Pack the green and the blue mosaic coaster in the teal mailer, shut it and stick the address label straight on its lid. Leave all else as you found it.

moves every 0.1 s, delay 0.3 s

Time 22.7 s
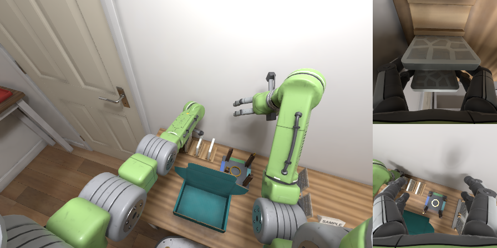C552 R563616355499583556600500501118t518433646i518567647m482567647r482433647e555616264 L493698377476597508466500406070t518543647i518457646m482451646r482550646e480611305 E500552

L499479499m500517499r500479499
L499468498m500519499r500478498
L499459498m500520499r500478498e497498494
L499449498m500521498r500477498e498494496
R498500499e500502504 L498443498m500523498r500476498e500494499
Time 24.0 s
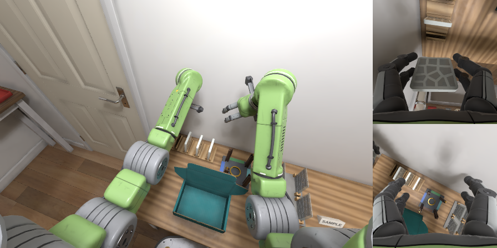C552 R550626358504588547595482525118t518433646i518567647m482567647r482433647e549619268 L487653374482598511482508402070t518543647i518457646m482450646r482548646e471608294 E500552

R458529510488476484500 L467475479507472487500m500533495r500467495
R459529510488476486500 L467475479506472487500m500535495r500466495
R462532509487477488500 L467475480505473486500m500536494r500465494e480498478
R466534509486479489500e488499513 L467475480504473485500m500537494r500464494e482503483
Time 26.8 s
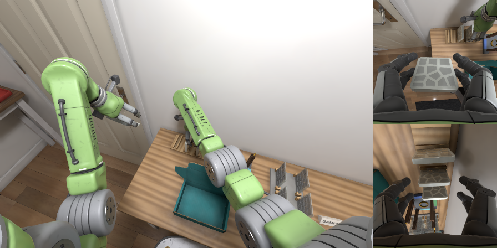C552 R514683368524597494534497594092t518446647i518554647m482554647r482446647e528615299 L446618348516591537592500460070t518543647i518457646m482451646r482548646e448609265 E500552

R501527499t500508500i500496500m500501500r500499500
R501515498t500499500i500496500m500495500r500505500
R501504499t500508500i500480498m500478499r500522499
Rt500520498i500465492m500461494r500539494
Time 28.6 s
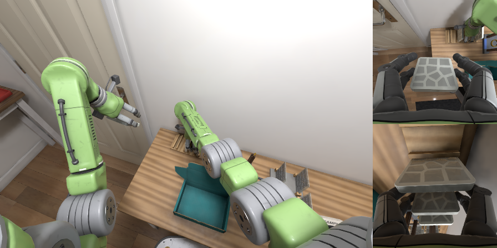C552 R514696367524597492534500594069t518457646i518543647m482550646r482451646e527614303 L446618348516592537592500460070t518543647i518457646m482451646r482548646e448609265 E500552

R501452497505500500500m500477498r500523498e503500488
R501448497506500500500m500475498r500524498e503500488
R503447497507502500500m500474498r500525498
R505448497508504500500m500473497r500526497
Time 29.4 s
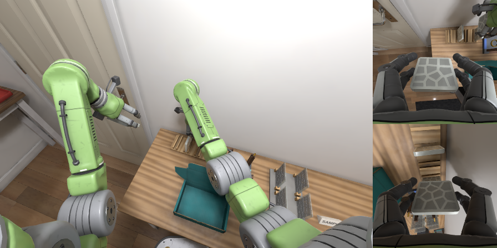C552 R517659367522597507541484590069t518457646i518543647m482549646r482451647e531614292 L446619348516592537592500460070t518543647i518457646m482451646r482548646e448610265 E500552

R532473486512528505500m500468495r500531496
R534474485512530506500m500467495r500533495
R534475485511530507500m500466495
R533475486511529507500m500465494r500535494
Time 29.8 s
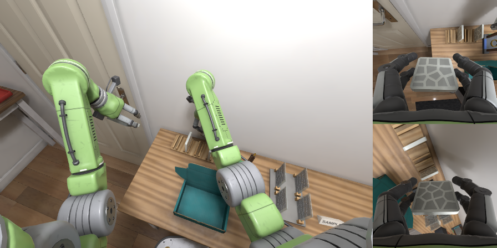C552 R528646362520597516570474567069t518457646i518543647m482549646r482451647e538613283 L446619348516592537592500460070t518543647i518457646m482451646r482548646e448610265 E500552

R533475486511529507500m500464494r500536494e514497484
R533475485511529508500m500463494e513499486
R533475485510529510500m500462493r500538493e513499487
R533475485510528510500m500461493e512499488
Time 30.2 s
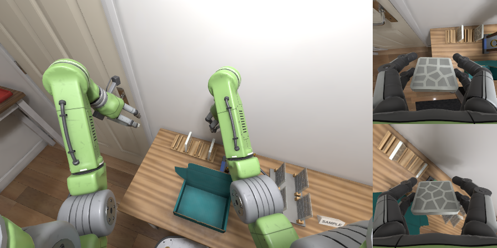C552 R540636357518595524592475531069t518457646i518543647m482549646r482451647e543612276 L446619348516592537592500460070t518543647i518457646m482451646r482548646e447610266 E500552

R532477486510526509500m500460492r500539492e510499489
R528479487509524508500m500459492r500540492e509499492
R522483490507520507500m500458491r500541491e506500496
R516487493505514505500m500457491r500542491e505499497
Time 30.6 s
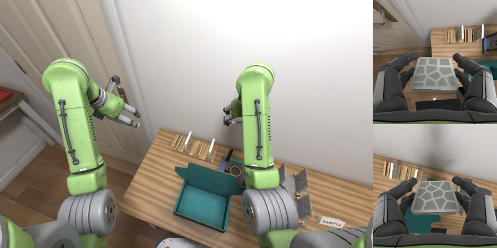C552 R556624351515593534598490482069t518457646i518543647m482549646r482451646e550611268 L446619348516592537592500460070t518543647i518457646m482451646r482548646e447609266 E500552

R508493495502507502500e502498498
Rm500456491r500543491e500499500
R500499499500500500500m500455490r500544490
R500499499
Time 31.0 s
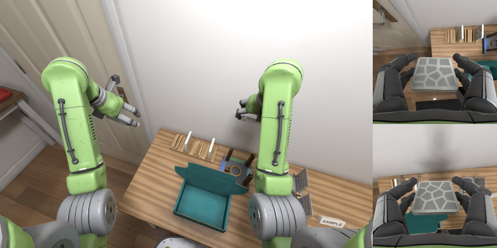C552 R563619349516591538592500461070t518457646i518543647m482549646r482451646e552611266 L446618348516592537592500460070t518543647i518457646m482451646r482548646e447609266 E500552

hold
hold
B499501500
B498501499
B496501497
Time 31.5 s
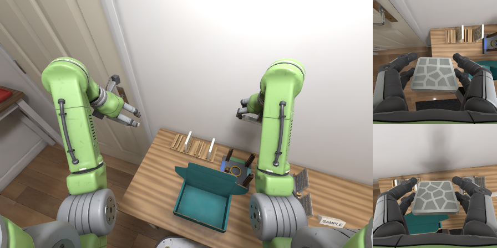C552 R564618349516591537592500461070t518457646i518543647m482549646r482451646e552611266 L446618348516592537592500460070t518543647i518457646m482451646r482548646e447609266 E500552

B495501496
B493502496
B492502495
B491502495
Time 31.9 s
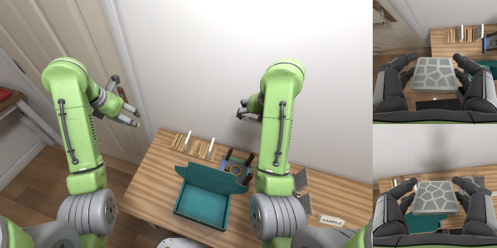C552 R564618348516591537592500461070t518457646i518543647m482549646r482451646e552611265 L446618348516592537592500460070t518543647i518457646m482451646r482548646e447609265 E500552

B491502494
B491503494
B491503493
B490503494
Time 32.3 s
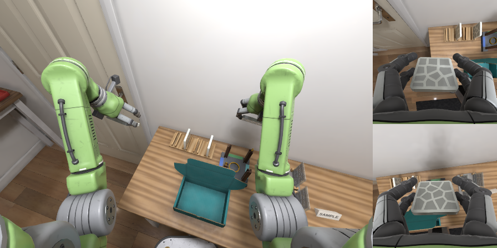C552 R563618348516591537592500461070t518457646i518543647m482549646r482451646e552611266 L446618348516591537592500460070t518543647i518457646m482451646r482548646e447609266 E500552

B490502494
B491502494
B492502494
B493502495
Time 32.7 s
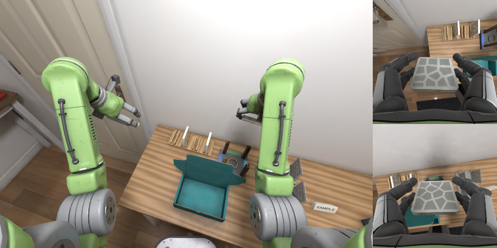C552 R564619348516591537592500461070t518457646i518543647m482549646r482451646e552611266 L446618348516592537592500460070t518543647i518457646m482451646r482548646e447609266 E500552

B494502496
B495501497
B497501498
hold
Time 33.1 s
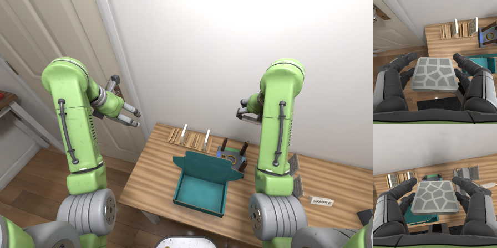C552 R563618349516591537592500461070t518457646i518543647m482549646r482451646e552611266 L446618348516591537592500460070t518543647i518457646m482451646r482548646e447609266 E500552

B499500500
B498500499
B497501498
B496501497
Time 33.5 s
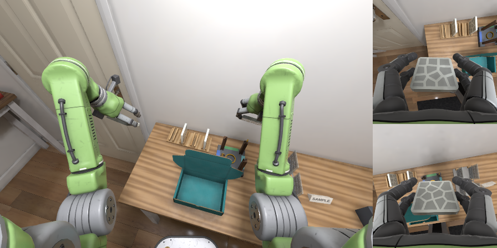C552 R564618349516591537592500461070t518457646i518543647m482549646r482451646e552611266 L446618348516591537592500460070t518543647i518457646m482451646r482548646e447609266 E500552

B494502497
B493502496
B492502495
B491502494
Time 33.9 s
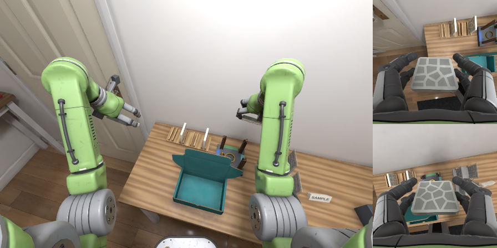C552 R563618348516591537592500461070t518457646i518543647m482549646r482451646e552611266 L446618348516592537592500460070t518543647i518457646m482451646r482548646e447609266 E500552

B490503493
B490503493
B490502494
B491502494
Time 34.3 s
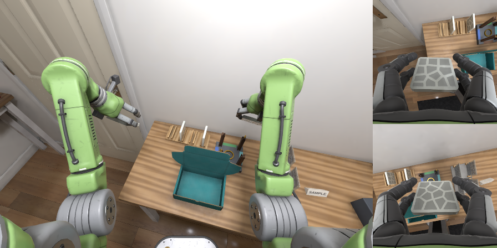C552 R564618348516591537592500461070t518457646i518543647m482549646r482451646e552611267 L446618348516592537592500460070t518543647i518457646m482451646r482548646e447609266 E500552

B491502494
B491503494
B492502495
B494502496
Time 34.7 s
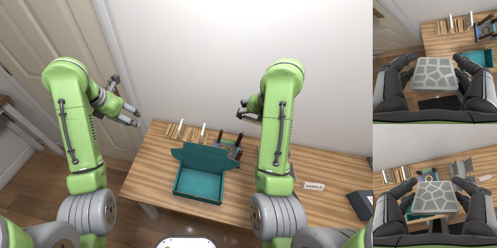C552 R564618349516591537592500461070t518457646i518543647m482549646r482451646e552611266 L446618348516591537592500460070t518543647i518457646m482451646r482548646e447609266 E500552

B495501497
B496501497
B497501498
hold
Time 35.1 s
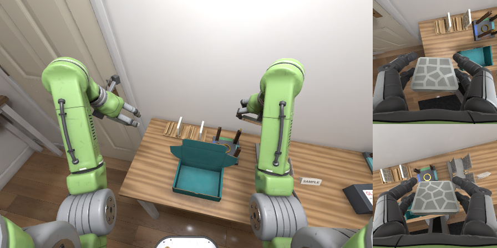C552 R564618349516591538592500461070t518457646i518543647m482549646r482451646e552611266 L446618348516591537592500460070t518543647i518457646m482451646r482548646e447609266 E500552

hold
B499500499
B497500498
B495501497
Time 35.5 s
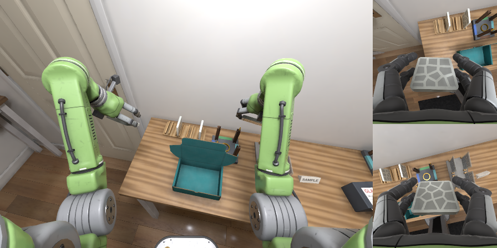C552 R563618349516591537592500461070t518457646i518543647m482549646r482451646e552611266 L446618348516592537592500460070t518543647i518457646m482451646r482548646e447609266 E500552

B494502497
B494502496
B493502496
B492502495
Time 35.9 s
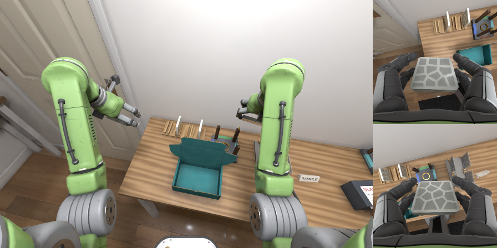C552 R563619348516591537592500461070t518457646i518543647m482549646r482451646e552611265 L445618348516592537592500460070t518543647i518457646m482451646r482548646e447609265 E500552

B491502494
B491502494
B491503494
B490503493
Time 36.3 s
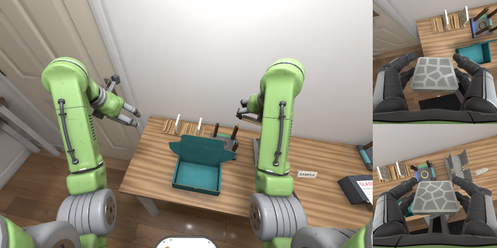C552 R564618348516591537592500461070t518457646i518543647m482549646r482451646e552611266 L446618348516592537592500460070t518543647i518457646m482451646r482548646e447609266 E500552

B490503493
B490502494
B490502494
B490502494
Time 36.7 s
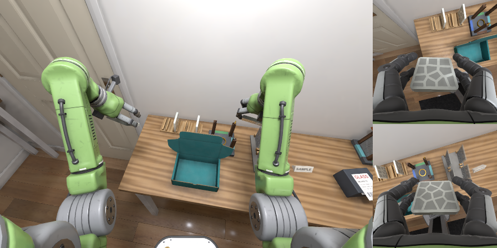C552 R563618348516591537592500461070t518457646i518543647m482549646r482451646e552611266 L446618348516592537592500460070t518543647i518457646m482451646r482548646e447609266 E500552

B491503494
B491503494
B492502495
B493501495
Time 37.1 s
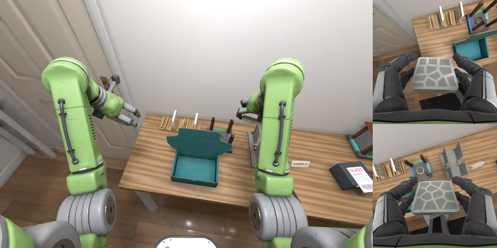C552 R563618349516591537592500461070t518457646i518543647m482549646r482451646e552611266 L446618348516592537592500460070t518543647i518457646m482451646r482548646e447609266 E500552

B494501496
B495502497
B496501498
B497501498
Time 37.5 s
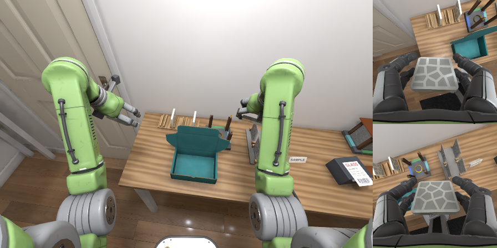C552 R564618349516591537592500461070t518457646i518543647m482549646r482451646e552611266 L446618348516591537592500460070t518543647i518457646m482451646r482548646e447609266 E500552

hold
hold
B499500499
B498500498
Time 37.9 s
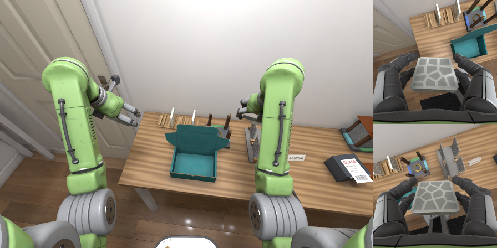C552 R563618349516591537592500461070t518457646i518543647m482549646r482451646e552611266 L446618348516592537592500460070t518543647i518457646m482451646r482548646e447609266 E500552

B497501498
B496501497
B494502496
B493502496
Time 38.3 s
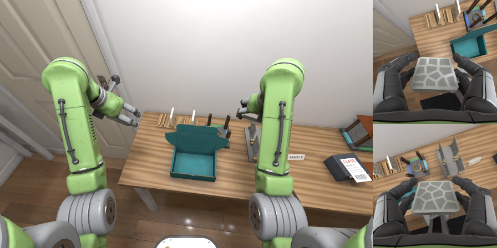C552 R564619348516591537592500461070t518457646i518543647m482549646r482451646e552611266 L446618348516592537592500460070t518543647i518457646m482451646r482548646e447609266 E500552

B492502496
B492502495
B491502494
B491502494
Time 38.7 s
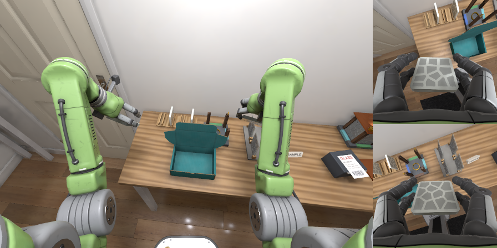C552 R563618348516591537592500461070t518457646i518543647m482549646r482451646e552611266 L446618348516591537592500460070t518543647i518457646m482451646r482548646e447609266 E500552

B490503494
B490503493
B490503493
B490502494
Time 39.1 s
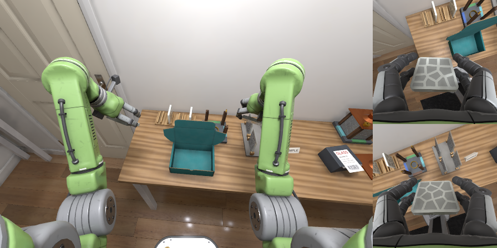C552 R563619348516591537592500461070t518457646i518543647m482549646r482451646e552611266 L446618348516592537592500460070t518543647i518457646m482451646r482548646e447609266 E500552

B490502494
B490503494
B491503494
B492502494
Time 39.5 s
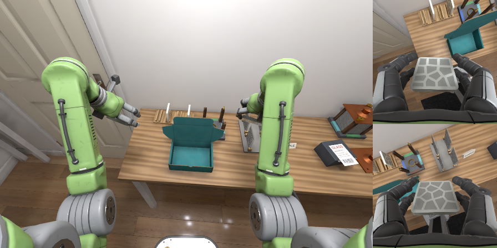C552 R564618349516591537592500461070t518457646i518543647m482549646r482451646e552611267 L446618348516591537592500460070t518543647i518457646m482451646r482548646e448609266 E500552

B493502495
B493502496
B494501496
B495501497
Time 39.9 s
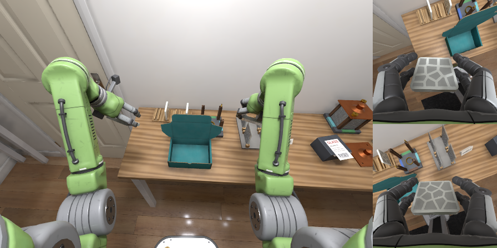C552 R564618349516591537592500461070t518457646i518543647m482549646r482451646e552611267 L446618348516591537592500460070t518543647i518457646m482451646r482548646e447609266 E500552

B497501498
B498501498
hold
B494501496
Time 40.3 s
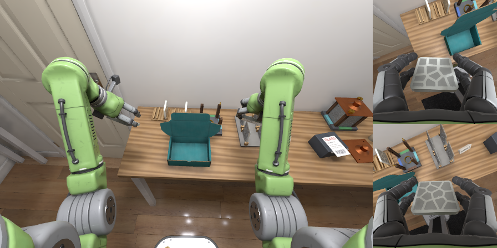C552 R563618349516591537592500461070t518457646i518543647m482549646r482451646e552611266 L446618348516591537592500460070t518543647i518457646m482451646r482548646e447609266 E500552

B484504490
B476507485
B478506486
hold
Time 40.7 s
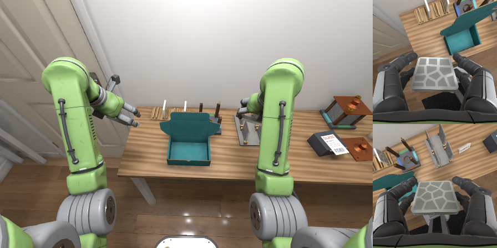C553 R563619348516592537592500461070t518457646i518543647m482549646r482451646e552611265 L446619348516592537592500460070t518543647i518457646m482451646r482548646e447609265 E500552

hold
hold
hold
hold
